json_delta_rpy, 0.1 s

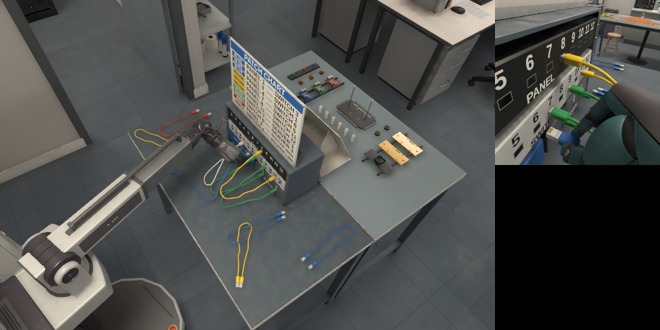R 856 -66 137, 52 -12 -85, -18 -98 3, 0, tips 19 40 122, 16 64 122, 7 32 70, -8 28 64, -17 31 56. Base. Camera 138 -742 1400, 44 40 -80, 67 -74 0

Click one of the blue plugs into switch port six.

{"arm": {"position": {"x": 2.3, "y": -0.7, "z": -0.9}, "rotation": {"roll": 0.0, "pitch": -0.7, "yaw": 0.5}}}
